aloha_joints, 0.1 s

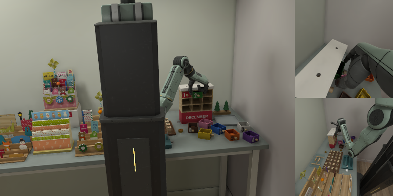R joints 41 13 127 -13 -101 41, 466 -359 217, 30 4 -95, 11 -99 0, 43, tips 19 13 149, 19 98 150, 8 53 89, -13 48 79. Torso joints 665. Base. Camera -1219 -98 781, 94 3 -33, 1 -100 -5
[0.716, 0.226, 2.221, -0.234, -1.768, 0.722, 0.37, 0.019, 0.013, 0.149, 0.019, 0.098, 0.150, 0.008, 0.053, 0.089, -0.013, 0.048, 0.079, 0.665, 0.000, 0.000, 0.000]

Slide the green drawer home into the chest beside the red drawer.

[0.758, 0.187, 2.274, -0.208, -1.777, 0.693, 0.37, 0.019, 0.014, 0.149, 0.019, 0.099, 0.150, 0.008, 0.053, 0.089, -0.013, 0.048, 0.080, 0.665, 0.000, 0.000, 0.000]
